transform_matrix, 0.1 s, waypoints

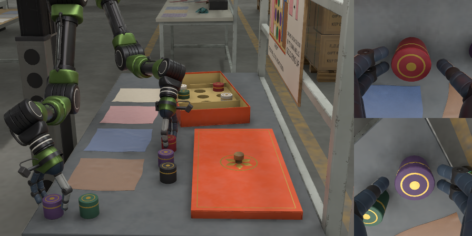R 180 -770 845, 0 0 -100, -90 43 0, 66, tips 0 -42 145, 12 41 146, -12 41 147. L 429 -320 846, 0 0 -100, -9 -100 0, 66, tips 0 42 145, 12 -41 146, -12 -41 146. Base. Camera 656 -1844 1480, -12 93 -34, 99 12 -2
right matrix: -0.427 -0.904 -0.002 0.180 -0.904 0.427 0.003 -0.770 -0.002 0.003 -1.000 0.845; gripper: 0.066; thumb: 0.000 -0.042 0.145; index: 0.012 0.041 0.146; middle: -0.012 0.041 0.147
left matrix: 0.996 -0.092 0.000 0.429 -0.092 -0.996 0.002 -0.320 0.000 -0.002 -1.000 0.846; gripper: 0.066; thumb: 0.000 0.042 0.145; index: 0.012 -0.041 0.146; middle: -0.012 -0.041 0.146
base: 0.000 0.000 0.000

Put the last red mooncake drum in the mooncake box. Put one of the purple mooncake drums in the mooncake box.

right matrix: -0.424 -0.906 -0.002 0.180 -0.906 0.424 -0.001 -0.770 0.002 0.002 -1.000 0.845; thumb: 0.000 -0.040 0.145; index: 0.012 0.039 0.146; middle: -0.012 0.039 0.147
left matrix: 0.997 -0.082 0.001 0.429 -0.082 -0.997 -0.005 -0.320 0.001 0.005 -1.000 0.846; gripper: 0.065; thumb: 0.000 0.040 0.145; index: 0.012 -0.039 0.146; middle: -0.012 -0.039 0.146
